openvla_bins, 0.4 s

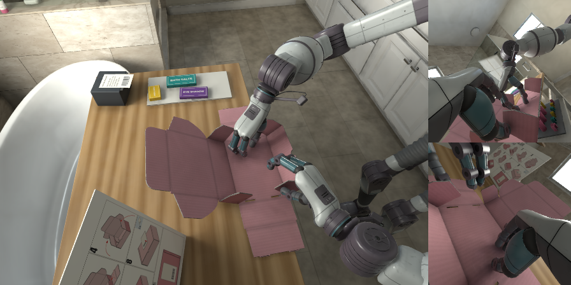R 109 15 854, 1 61 79, -73 54 -41, 26, tips 22 35 153, 30 81 155, 6 81 154. L 183 96 706, -45 -1 89, 34 92 19, 61, tips 22 -18 153, 30 -99 154, 6 -100 154. Base. Camera 723, -2 -59 -81

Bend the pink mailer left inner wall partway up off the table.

128 128 128 128 128 128 60 128 128 128 128 128 128 128 128 128 148 158 106 144 131 131 70 128 122 128 128 136 128 128 136 128 128 128 128
